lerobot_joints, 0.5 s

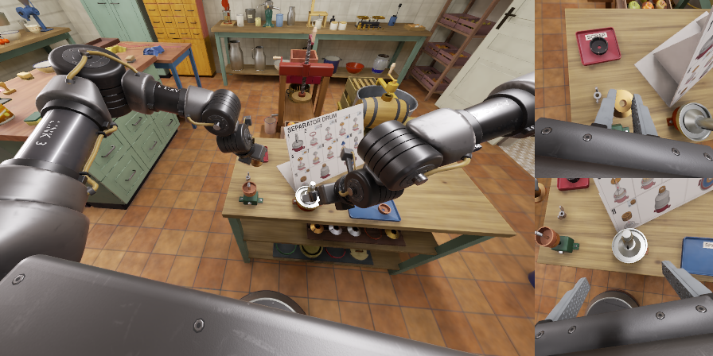R joints 110 16 -113 138 -67 -29 4, 452 -98 203, 46 20 -87, 41 -91 0, 110. L joints 101 26 -111 112 -59 -30 -21, 597 144 178, 56 -12 -82, -22 -98 0, 24. Torso joints 757. Base. Camera 125 14 647, 62 12 -77, 18 -98 0
{"right_j1.pos": 110.2, "right_j2.pos": 16.5, "right_j3.pos": -112.7, "right_j4.pos": 137.8, "right_j5.pos": -66.8, "right_j6.pos": -28.8, "right_j7.pos": 4.1, "right_grip.pos": 100, "left_j1.pos": 100.8, "left_j2.pos": 26.1, "left_j3.pos": -111.1, "left_j4.pos": 111.6, "left_j5.pos": -59.5, "left_j6.pos": -29.8, "left_j7.pos": -21.1, "left_grip.pos": 22, "t1.pos": 756.7, "forward.pos": 0.0, "left.pos": 0.0, "turn_left.pos": 0.0}

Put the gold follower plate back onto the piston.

{"right_j1.pos": 110.4, "right_j2.pos": 16.6, "right_j3.pos": -112.6, "right_j4.pos": 137.7, "right_j5.pos": -66.8, "right_j6.pos": -28.5, "right_j7.pos": 4.0, "right_grip.pos": 100, "left_j1.pos": 102.0, "left_j2.pos": 26.1, "left_j3.pos": -114.8, "left_j4.pos": 128.6, "left_j5.pos": -65.7, "left_j6.pos": -37.6, "left_j7.pos": -4.4, "left_grip.pos": 1, "t1.pos": 755.4, "forward.pos": 0.1, "left.pos": 0.0, "turn_left.pos": 0.0}
